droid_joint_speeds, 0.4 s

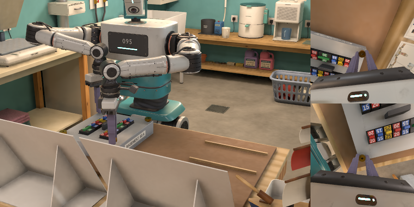R joints 101 22 -101 127 -85 79 -143, 289 -50 85, 0 0 -100, 92 -39 0, 26. L joints 92 29 -92 74 -88 90 160, 557 178 99, 0 0 -100, 91 43 0, 26. Torso joints 344. Base. Camera 1746 979 749, -83 -44 -34, -46 89 -1

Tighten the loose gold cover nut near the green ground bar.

[0.05, -0.01, -0.05, 0.01, 0.01, -0.06, 2.19, 1.00, -0.05, 0.00, -0.02, 0.00, -0.03, -0.05, -0.04, 1.00, 0.002, 0.000, 0.000, 0.000]
